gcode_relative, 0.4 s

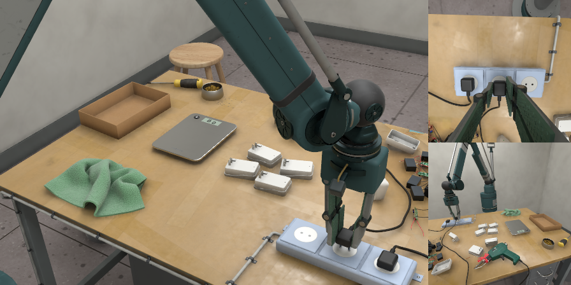R 170 -749 81, 0 0 -100, 70 71 0, 33. Camera -624 -349 856, 83 -14 -53, -20 -98 -5

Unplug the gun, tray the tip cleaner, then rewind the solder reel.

G91 G1 X0.3 Y0.4 Z18.4 A0.0 B0.0 C0.0 S24.4
